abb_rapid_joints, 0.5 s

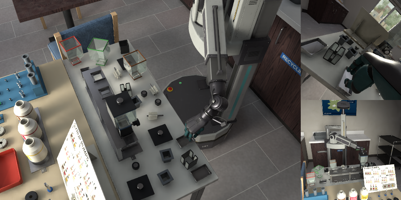R joints -81 70 93 -46 -57 84, 256 591 67, 10 3 -99, 94 32 10, 19, tips 15 31 122, 23 65 123, 6 65 123, -9 32 78, -18 32 70. Torso joints 689. Base. Camera 566 1255 1322, -9 -59 -80, -99 16 -1
MoveAbsJ [-80.6,70.2,93.4,-45.9,-56.6,83.6], vmax, fine, tool0;
g_MoveTo 19.0;
Set_thumb [14.6,30.7,122.4];
Set_index [23.4,64.5,122.9];
Set_middle [6.5,64.8,122.8];
Set_ring [-9.1,31.5,78.4];
Set_little [-18.2,32.3,70.4];
Set_torso [689.4];
Set_base [0.0,0.0,0.0];

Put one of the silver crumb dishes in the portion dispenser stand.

MoveAbsJ [-81.0,69.1,84.1,-46.5,-56.0,84.8], vmax, fine, tool0;
g_MoveTo 18.8;
Set_thumb [14.5,30.8,122.4];
Set_index [23.3,64.6,122.9];
Set_middle [6.5,64.6,122.1];
Set_ring [-9.1,31.4,77.5];
Set_little [-18.2,32.7,70.4];
